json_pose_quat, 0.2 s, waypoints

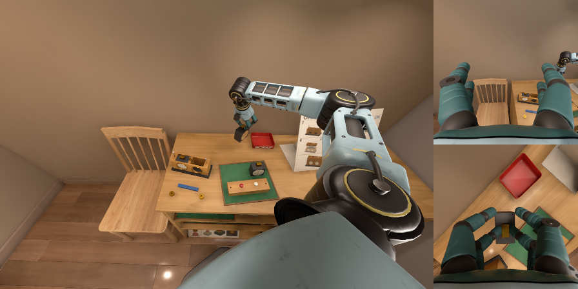R 501 -468 205, 7 -36 -93, -98 -20 0, 29, tips 18 -23 132, 19 23 132, -19 12 130, -19 -13 131. L 435 196 562, 78 -60 -14, -61 -79 -1, 112, tips 19 66 131, 19 -66 131, -19 -66 131, -19 66 131. Base. Head -33 48. Camera 119 -44 673, 55 -37 -75, -55 -83 0
{"right": {"position": [0.501, -0.468, 0.205], "rotation": [0.118, 0.761, -0.622, 0.144], "gripper": 0.029, "thumb": [0.018, -0.023, 0.132], "index": [0.019, 0.023, 0.132], "middle": [-0.019, 0.012, 0.130], "ring": [-0.019, -0.013, 0.131]}, "left": {"position": [0.435, 0.196, 0.562], "rotation": [0.209, 0.714, -0.246, 0.621], "gripper": 0.112, "thumb": [0.019, 0.066, 0.131], "index": [0.019, -0.066, 0.131], "middle": [-0.019, -0.066, 0.131], "ring": [-0.019, 0.066, 0.131]}, "base": [0.000, 0.000, 0.000], "head": [-0.584, 0.845]}

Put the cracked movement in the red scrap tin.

{"right": {"position": [0.487, -0.573, 0.164], "rotation": [0.111, 0.792, -0.581, 0.149], "thumb": [0.018, -0.023, 0.131], "index": [0.019, 0.023, 0.131], "middle": [-0.019, 0.001, 0.126], "ring": [-0.019, -0.001, 0.125]}, "left": {"rotation": [0.208, 0.714, -0.245, 0.621]}, "base": [0.000, -0.001, 0.001], "head": [-0.580, 0.841]}
